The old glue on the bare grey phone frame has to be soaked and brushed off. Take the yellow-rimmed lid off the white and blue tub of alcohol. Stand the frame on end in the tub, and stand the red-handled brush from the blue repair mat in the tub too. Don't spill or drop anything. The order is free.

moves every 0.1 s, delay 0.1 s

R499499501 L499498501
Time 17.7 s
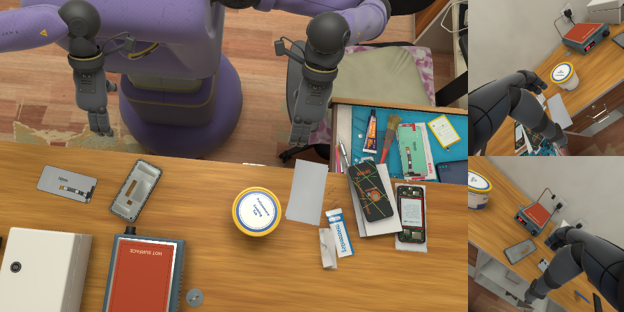C575 R436696325499600500491500400083t517489604i526592607m507592607e362648340 L537693320500600500509500600082t517511604i526408607m507408607e580695386

R499502501e501509496 L499501501
R499508500e501524489 L499508500e499513494
R499517499e502538484 L499517499e497525490
R499524499501500500500e503544482 L499523499501500500500e496533488
R499526501e504543483 L499525501e495535489
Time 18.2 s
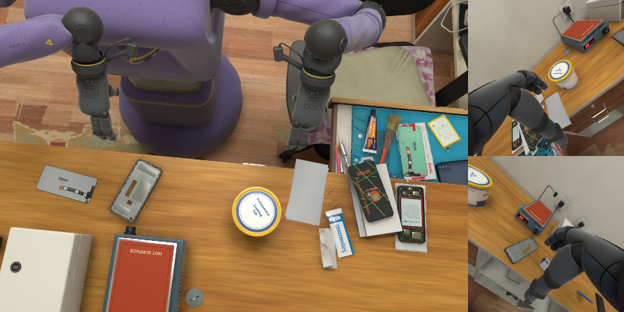C575 R436703325499600501491501400083t517489604i526592607m507592607e363662334 L537700319500600501508499600082t517511604i526408607m507408607e579705383

R499522502e504538485 L499522502e496532491
R499518502e504532487 L499518502e498526492
R499519502e505532487 L499518502e498527491
R499520501e506534486 L500519501e497529490
R499518501e506532487 L500518501e497528490
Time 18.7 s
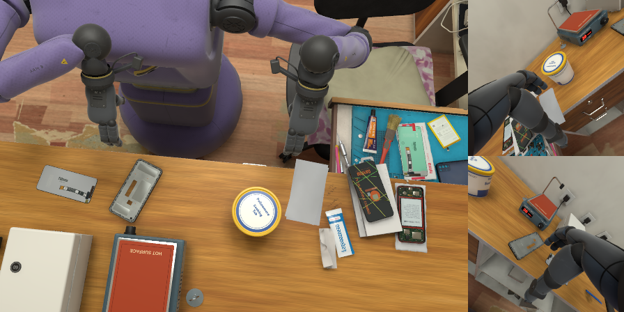C575 R436715325499600501491501400083t517489604i526592607m507592607e366681327 L537713319500600501508499600082t517511604i526408607m507408607e577722378

R499514503e505523490 L499514503499500499500e498523490
R500508504499500500500e504512493 L499507504e500516491
R500501503
hold
L499498502
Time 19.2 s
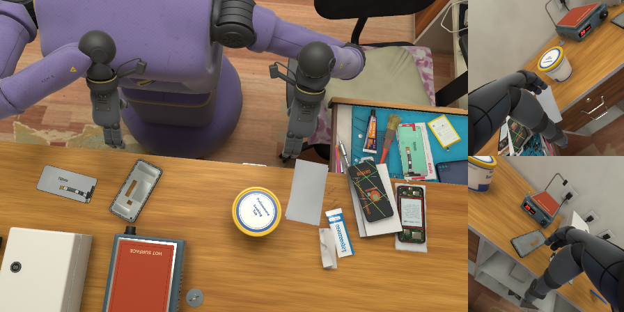C575 R436719325499600500491500400083t517489604i526592607m507592607e368686324 L537716320501600500508500600082t517511604i526408607m507408607e577729374

hold
hold
Lt500501500i500499500m500499500
Lt500506497i500494497m500494497
Lt500513493i500486492m500490494
Lt499516489i500486490m500483488
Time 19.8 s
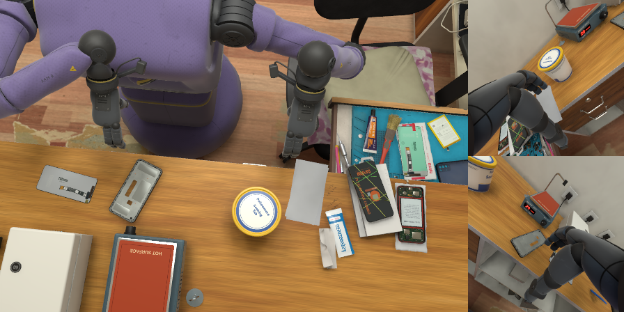C575 R436719325499600500491500400083t517489604i526592607m507592607e368686324 L537717320500600500508500600082t517515602i526405605m507405605e577729374

Lt500513490i500485488m500488491
Lt500508492i500490492m500491492
Lm500495496
hold
hold
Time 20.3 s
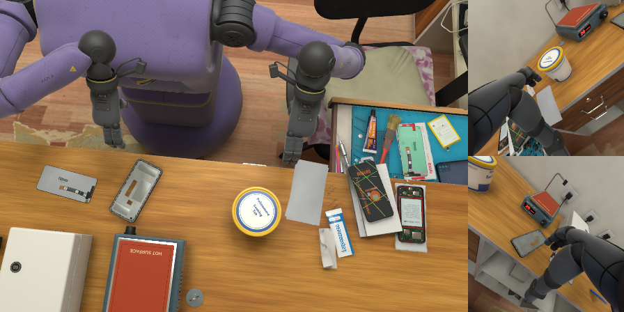C575 R436719325499600500491500400083t517489604i526592607m507592607e368686324 L537717320500600500508500600082t517530591i526388593m507388593e577729374

R507499497496496498500t500510501i500489500m500489500e499494502 L502499487499500502500e504490505
R516499493492493496500t500511501i500488500m500488500e500490503 L504499471499499503500e507480505
R522499489489490495500t500514501i500489500m500489500e503498500 L506498460500499504500
R525500487487489494500t500512500i500489500m500489500e506506498 L506498455499499505500
R526501486487488494500t500512500i500488500m500488500 L506499451499499505500
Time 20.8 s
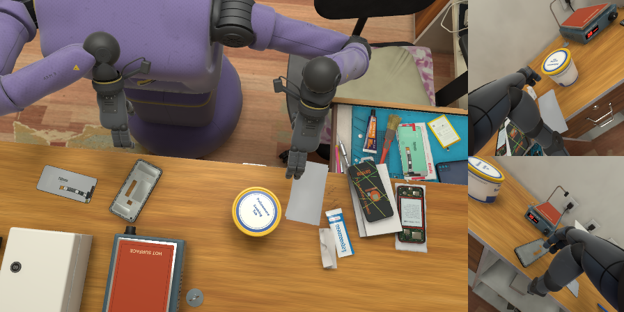C575 R443719321505599489502488401062t517502606i526579607m507579607e370685324 L539716307495600500508500600082t517530590i526387592m507387592e579718375

R527500486487488494500t500512500i500488500m500488500 L507499450499499505500
R527500486486488493500t500504500i500498500m500499500 L508499449498498507500
R527501486486488493500t501517498i500489498m500495499 L508500450498497510500
R527501486486487494500t500502500i500495500m500495500 L507501453498496513500
R526500486486487494500t500502500i500496500m500498500 L505502457497496515500
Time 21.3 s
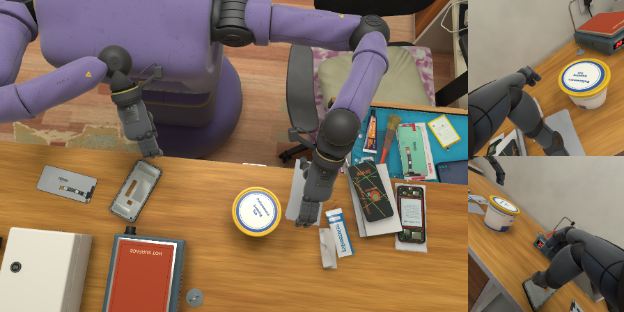C575 R459720312521592467521463409031t517519605i526566606m507566606e373689323 L543717279482598499504502600082t517530590i526387592m507387592e578690371

R526500486487488493500t500496500m500499500e502509498 L503503468497496517500
R527501485487488493500t500498500e503510498 L501503480497496518500
R527501485486488494500e505512498 L500503492497495518500
R527501486486487494500 L498503499498495517500
R526500486486487493500 L496504506498496517500
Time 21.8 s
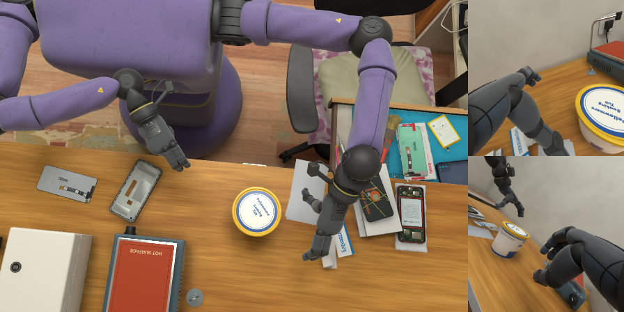C575 R474721303540579453535440428032t517517605i526564606m507564606e375694322 L543720266453588492495506600082t517530590i526387592m507387592e577691367

R526500484487488493500 L494504510498496517500
R527500484487488493500e508519498 L494504512498496518500
R527500485486488493500e508526499 L495505514498496518500
R524501486487488494500e508536500 L495505514498496517500
R521501488489490495500e508540501 L494504514498496517500
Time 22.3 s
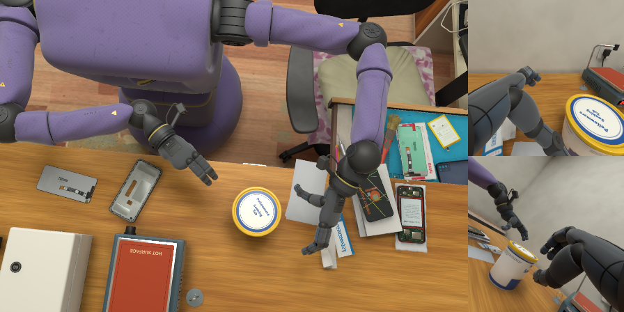C575 R489722294560560447540421454032t517517605i526564606m507564606e379707321 L540722271428568485485506599082t517530590i526387592m507387592e580709375

R517501490491492496500e508537503 L494505514498496517500
R513500492493494496500e508531504 L494506514498496517500
R507498496496496498500e505519504 L494505515498497517500
Re502508502 L494506514498497517500
L494504512498497516500
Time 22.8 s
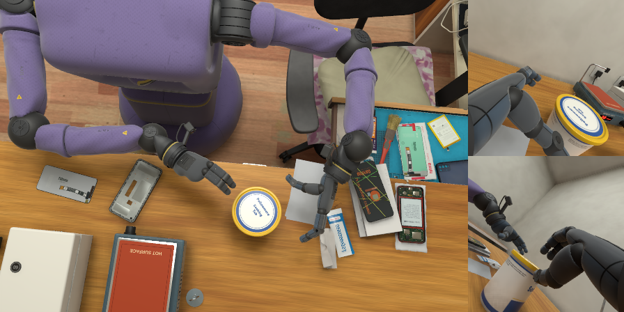C575 R497722290569551448540414469032t517517605i526564606m507564606e382719322 L537725277412541477477504597082t517530590i526387592m507387592e578729384

L494504511499497514500
L495503509499497511500
L496502508499498509500
L498500505499499505500
hold
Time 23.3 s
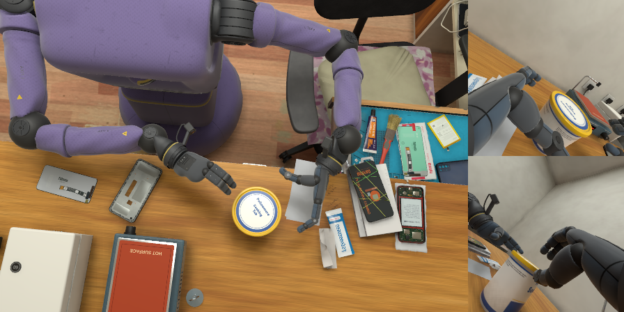C575 R497722290569551448540414469032t517517605i526564606m507564606e382720322 L535728282406521472471500596082t517530590i526387592m507387592e574738389

hold
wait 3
R498498502 L498497502
R498497502
L498497502
hold
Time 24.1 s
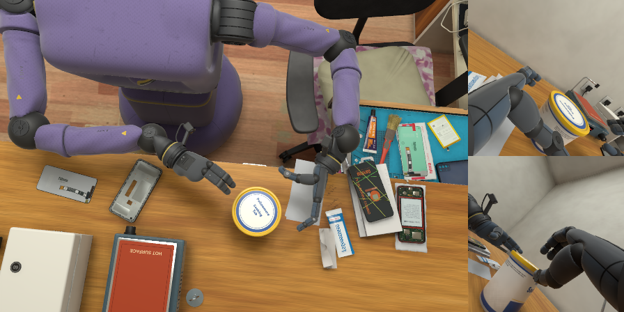C575 R497722290569551448540414469032t517517605i526564606m507564606e382719322 L535727282406520472471500596082t517530590i526387592m507387592e574738389

R499498502
hold
L496501500t500498503i500502502m500502502
L489509498t500495505i500505503m500503502
L482517495t500499501i500503502
L478520493t500495503i500505502m500503501
L476519493t501484508i500514505m500507503
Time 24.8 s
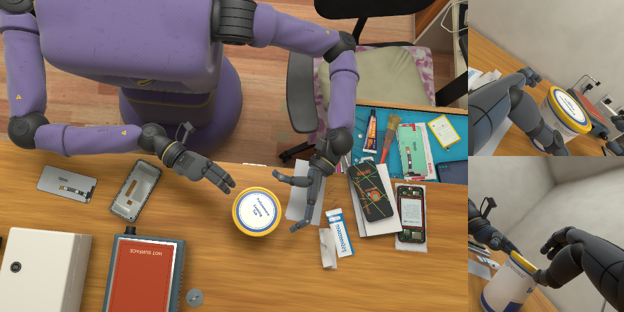C575 R497722290569551448540414469032t517517605i526564606m507564606e382719322 L530733280406521472471500596082t517528593i526390594m507390594e574739387

L476516494t501500500i500500501m500499500e502496487
L478512494t500494503i500507503m500502501
L482507496t500508496i500495499m500495499
L487503498
L493501500500500500500t500507496
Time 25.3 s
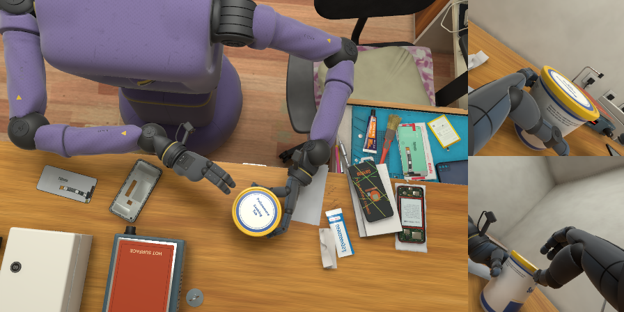C575 R497722290569551448540414469032t517517605i526564606m507564606e382719322 L519740276406521472471500596082t517523596i526394597m507394597e575736382

hold
hold
hold
Lt490497503i500509508m500509508
Lt486487507i500518508m500518508
Lt488479509i500522507m500522507
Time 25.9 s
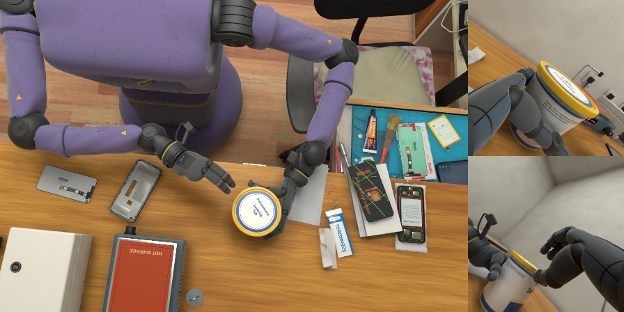C575 R497722290569551448540414469032t517517605i526564606m507564606e382719322 L518741276406520472471500596082t512525596i526395600m507395600e575736382

Lt495477507i500501503m500501503
L498498502t500469508i500513504m500512504
Lt500461506i500523504m500523504
Lt499457501
Lt497455500
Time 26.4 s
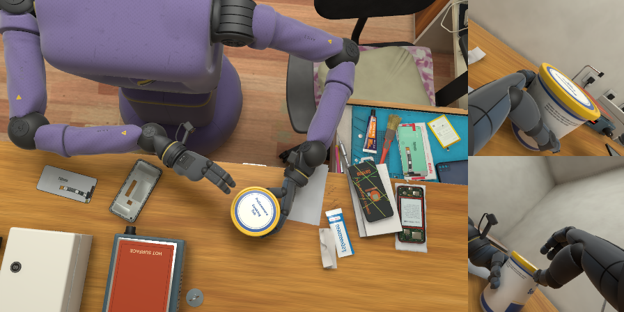C575 R497722290569551448540414469032t517517605i526564606m507564606e382719322 L518740276406520472471499596082t505512601i526401603m507401603e575736382

hold
Lt500456501
Lt501457501
hold
R500499500
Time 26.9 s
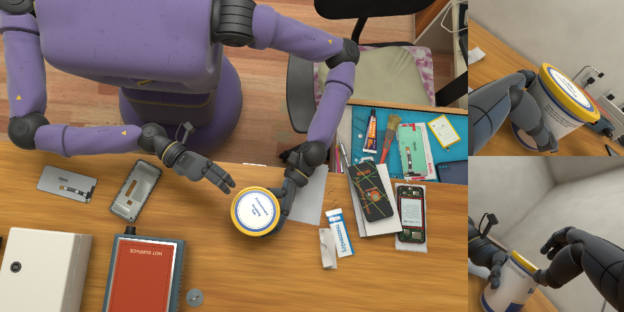C575 R497722290569551448540414469032t517517605i526564606m507564606e382719322 L518740276406520472471499596082t503511601i526401603m507401603e575735381

R504504496t500510498i500493498m500496499 L499502503
R509509491t500502500i500497500m500497500 L499504503
R513511488t501514497i500490497m500495499e516509504 L500506502
R514510488t500497501i500501501m500501501e518508505 L500507503
R512507490e516507505 L500508503
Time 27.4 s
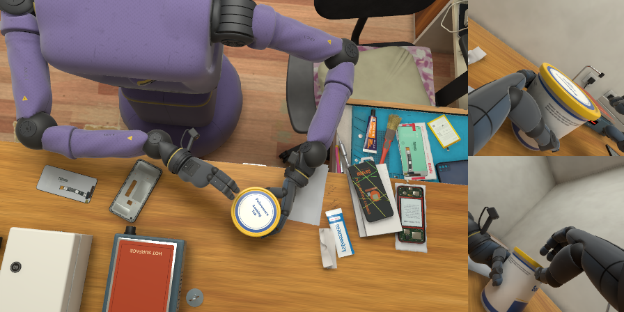C575 R501726286569551448540414469017t517526604i526558605m507558605e388723324 L518741276406520472471499596082t505511602i526401603m507401603e575737382

R509504492e513506503 L500510503
R505500496e507503502
R501499499e503501501
Re501500500
hold
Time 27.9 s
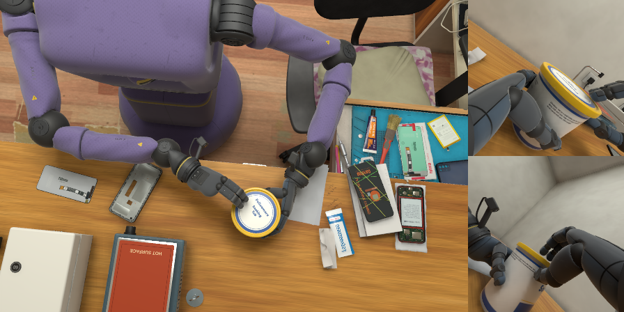C575 R505728283569551448540414469027t517519606i526562607m507562607e391724325 L518741276406520472471501596082t508510603i526400603m507400603e574738382

hold
R501498500 L500509504
R503498499
R502498499
Rt500501500
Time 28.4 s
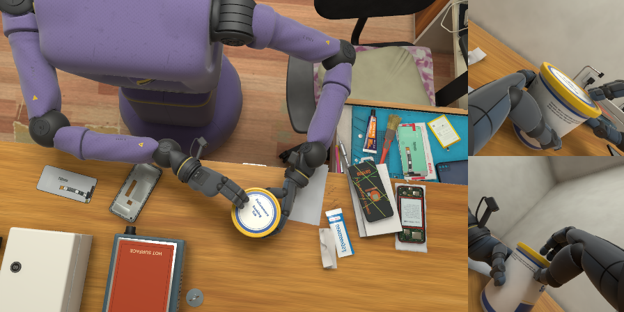C575 R505728282569551448540414469028t517518606i526562607m507562607e392724325 L518741276406520471471501596082t508510603i526400603m507400603e574739382

hold
L499509504
Ri500494500m500494500
Rt500501500
Ri500494500m500494500
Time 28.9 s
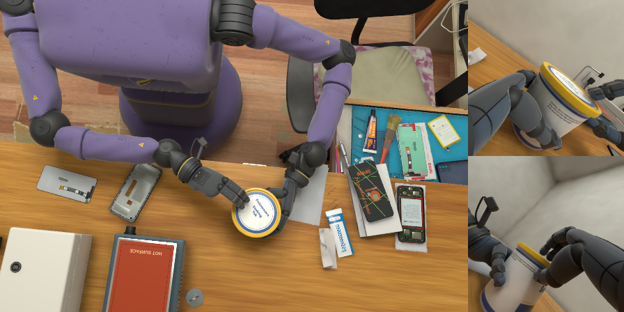C575 R505728282569551448540414469025t517518606i526559607m507559607e392724325 L519741276406520471471501596082t508510603i526400603m507400603e574738382

Ri500494500m500494500
R501499500t500504499i500498499m500499499
Rt501508499i500497498m500499499
Ri500497498
R500499500t501508499
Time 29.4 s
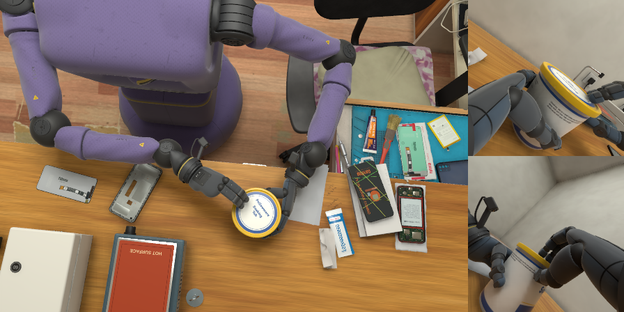C575 R505728282569551448540414469022t516518606i526556607m507556607e392724325 L519741275406520471471501596082t508510603i526400602m507400603e574738382

Rm500498499
R500499500499500499500t501507499
hold
hold
hold
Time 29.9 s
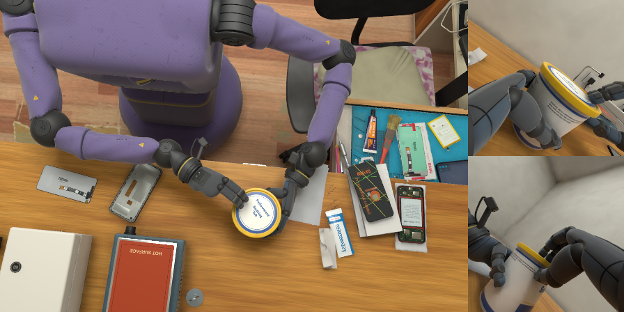C575 R505728282569550448540414470022t516518606i526555606m507556606e392724325 L519741275406520471471501596082t508510603i526400602m507400602e574738382

hold
hold
hold
hold
hold
hold
hold
hold
hold
hold
hold
hold
hold
hold
Rm500499500
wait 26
R501499500
hold
Ri500497499
hold
hold
hold
hold
R501497500
R501496500
R501495500
hold
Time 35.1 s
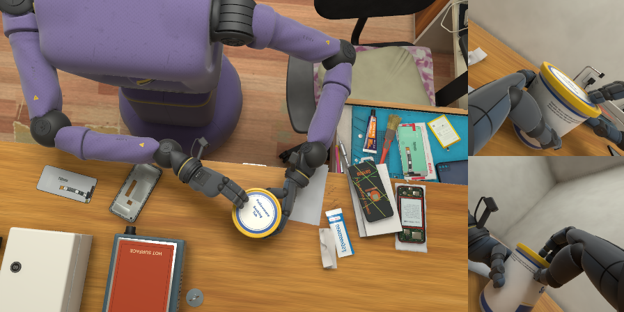C575 R506727282569550448540414469022t516517606i526555606m507555606e392724325 L519741275406520471471501596082t508510603i526399602m507400602e574738382

Ri500497499m500499500
R500496499
hold
hold
hold
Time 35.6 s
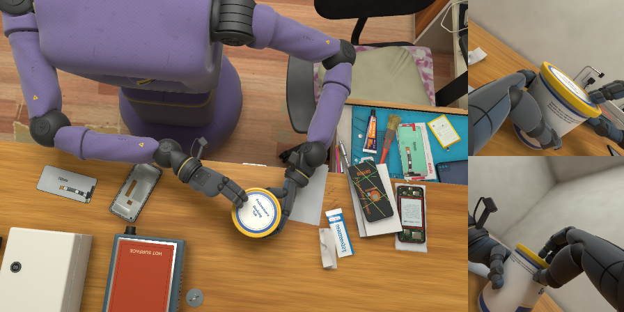C575 R506727282569551448540414469021t517516606i526553606m507553606e392724325 L519741276406520471471501596082t508510603i526400602m507400602e574738382

hold
R501495500
R500493500
R500491500m500501500
R500490500
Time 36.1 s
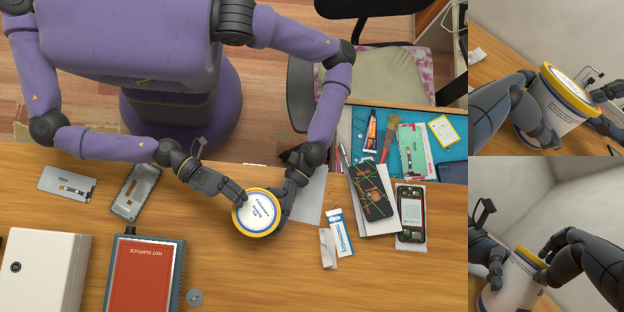C575 R505726282569550448540414470021t517516606i526553606m507553606e392723324 L518741276406520471471501596082t508510603i526400602m507400602e574738382

R500490500
R500490500
R500488499
R501486499m500501500e502490498
R501486499
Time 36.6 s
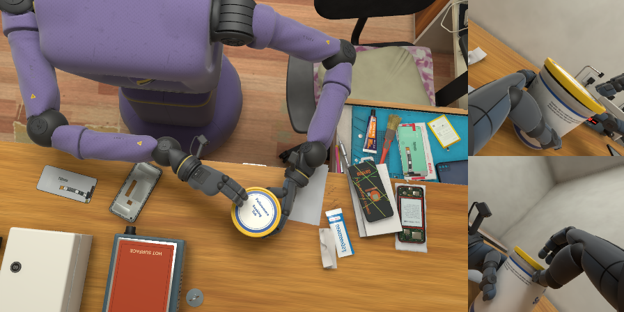C575 R505722282569550448540414470023t517514606i526553606m507553606e392719324 L518741276406520471471501596082t508510603i526400602m507400602e574738382

R502488498
R502491498
hold
Rt501513498i500498499m500500501
Rt500507499i500496499m500499500
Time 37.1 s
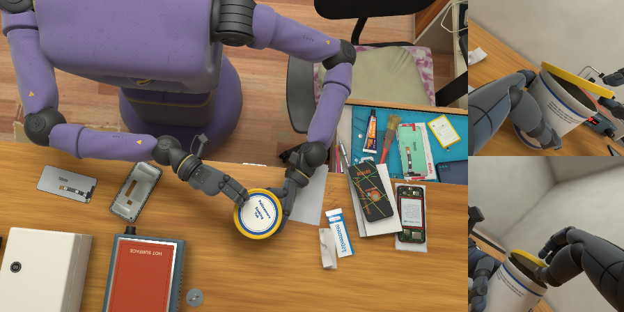C575 R506719282569550448540414470013t517524605i526552605m507552605e393717323 L519741276406520471471501596082t508510603i526400602m507400602e574738382

Rt499503501i500497501m500497501
hold
Rt500496501i500497501m500497501
Rt500497500i500496500m500496500
Ri500495500m500495500
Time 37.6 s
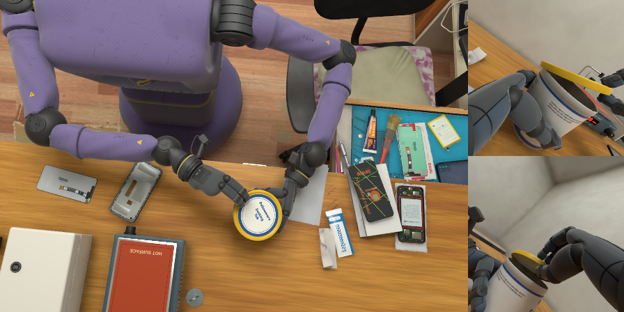C575 R506719282569550448540413470009t517523606i526548607m507548607e393717323 L519741276406520471471501596082t508510603i526400602m507400602e574738382

Rt500505499i500499499m500500499
Rt501511498i500498498m500500499
Rt501515496i500496497m500499498
Rt501512497i500493497m500496498
Lt496462500i500522504m500521504
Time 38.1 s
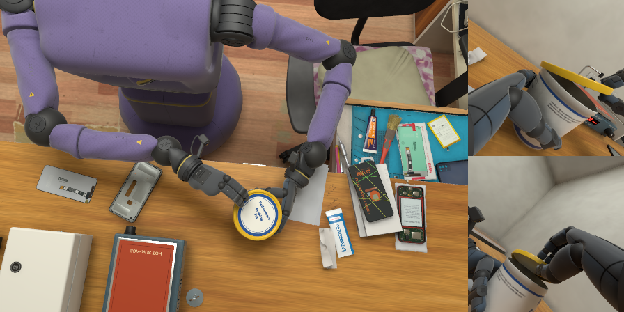C575 R506719282569550448540413470006t517527605i526548606m507548606e393717323 L518741276406520471471501596082t508510603i526400602m507400602e574738382

R501493499m500495498 L498506503t497483503i500510503m500510503
R504484497 L497503503t500501500i500499500m500499500
R503474498501501501500 L497500503t500503498i500498498m500498498
R497468500502503501500e500468498 L496497502t499504498i500496497m500496497
R482470505503508502500 L496494502t501510495i500490491m500491492
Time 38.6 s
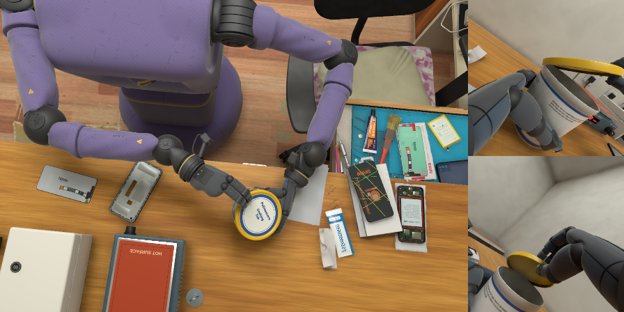C575 R507710280568551447540414468005t517527605i526547606m507547606e394708323 L518741276406521472471500596082t508513601i526396600m507396600e575737382

R466479511505513505500 L498494502t503513493i500490491m500494495
R457487515507515506500e472468498 L505494503t505511494i500495495m500497497
R455489515507515506500t500508498i500493497m500496499e473470500 L515492505t505506496i500501500
R456496514507515507500e477478501 L524485509t505503497m500502501
R458507514507515507500e480488501 L529477511
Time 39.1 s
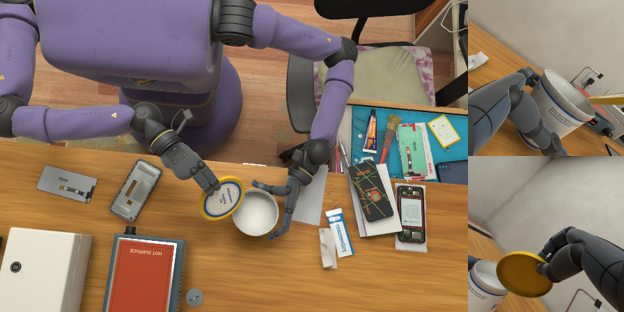C575 R486703287547564439537423448001t517530605i526546606m507546606e380692322 L523737278406520472471500596082t514527594i526390595m507390595e575738385

R467522511506512505500e486503499 L533471512501500499500t502501499
R477535508504508503500e492516497 L538469514503499498500
R485544504503505502500e497523497 L543476517506497496500t501500500
R490545504501504501500e499525497 L546485520509496494500
R494541504e501525498 L549492521511495492500
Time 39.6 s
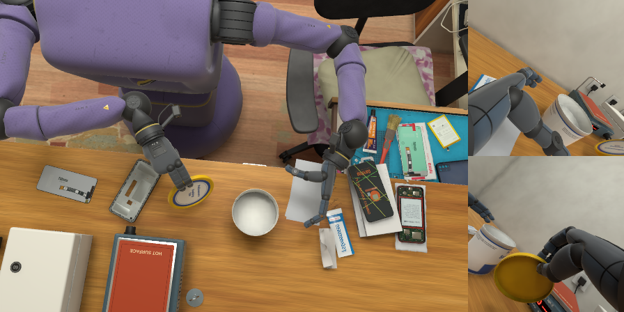C575 R474722290534570437533429438001t517530605i526546606m507546606e376699321 L545725285409528470468494594082t517528593i526391595m507391595e576734393

R496536504500501501500e501523499 L550495521511495492500
R497527504e501518500 L549495522511495492500
R497523505e500515500 L549497522512495491500
R497518505e500512500 L549497521513495491500
R497514505501500500500e500510500 L549496521512494491500
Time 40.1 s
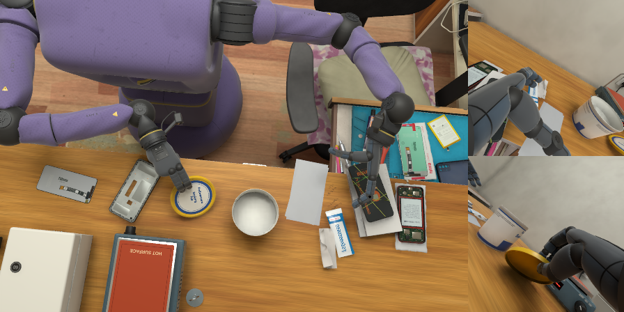C575 R472737292533570437533429438001t517529605i526546606m507546606e376708321 L572725296417548470456479588082t517528593i526391595m507391595e577729397

R498509503e500507500 L549496521512494491500
R499504501 L549497521512495491500
L547499520513495491500
L545502519513494491500
L537510516514494490500
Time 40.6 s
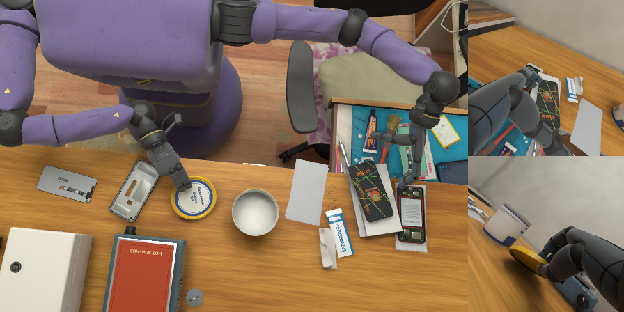C575 R472739293533570437533429438004t517527606i526546606m507546606e376709321 L599725307429566475443468576082t517528593i526391595m507391595e580721394

L527519512514493489500
L517526508515493489500
Rt501511497i500494497 L511530505515493490500
L509532504515494490500
L508533504514494490500
